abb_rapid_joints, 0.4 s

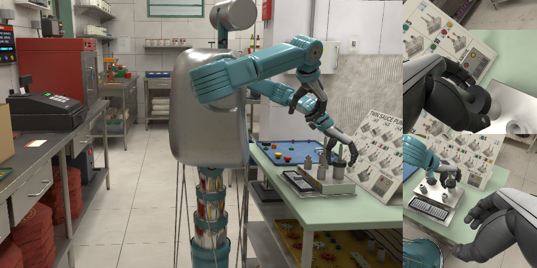R joints 96 107 -73 134 -63 77 -145, 258 -323 335, -35 43 -83, 94 13 -33, 40, tips 15 19 125, 21 74 125, 4 74 125. L joints 71 -2 -89 81 32 -73 71, 475 -122 115, 1 -2 -100, -95 31 -1, 55, tips 15 -12 125, 24 -82 125, 6 -82 126. Torso joints 403. Base. Camera -53 -1414 529, 1 97 -23, 100 -1 0
T_ROB_R: MoveAbsJ [96.4,107.1,-73.1,134.0,-62.7,77.4,-145.2], vmax, fine, tool0;
T_ROB_R: g_MoveTo 40.2;
T_ROB_R: Set_thumb [15.2,19.0,124.6];
T_ROB_R: Set_index [21.1,74.4,125.1];
T_ROB_R: Set_middle [4.2,74.0,124.9];
T_ROB_L: MoveAbsJ [70.9,-1.7,-88.8,81.4,32.2,-72.8,71.5], vmax, fine, tool0;
T_ROB_L: g_MoveTo 55.3;
T_ROB_L: Set_thumb [15.3,-11.7,124.6];
T_ROB_L: Set_index [24.3,-81.9,125.4];
T_ROB_L: Set_middle [6.4,-82.1,125.7];
Set_torso [402.5];
Set_base [0.0,0.0,0.0];

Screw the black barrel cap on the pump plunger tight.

T_ROB_R: MoveAbsJ [96.5,107.0,-72.9,134.0,-62.6,77.5,-145.1], vmax, fine, tool0;
T_ROB_R: Set_thumb [15.3,19.1,124.6];
T_ROB_R: Set_index [21.1,73.9,125.2];
T_ROB_R: Set_middle [4.1,73.6,124.2];
T_ROB_L: MoveAbsJ [70.0,-19.5,-87.3,59.3,29.8,-97.5,105.9], vmax, fine, tool0;
T_ROB_L: g_MoveTo 46.9;
T_ROB_L: Set_thumb [15.3,-12.5,123.6];
T_ROB_L: Set_index [24.3,-75.9,125.5];
T_ROB_L: Set_middle [6.4,-74.8,125.7];
Set_torso [401.5];
Set_base [0.0,-0.1,0.0];
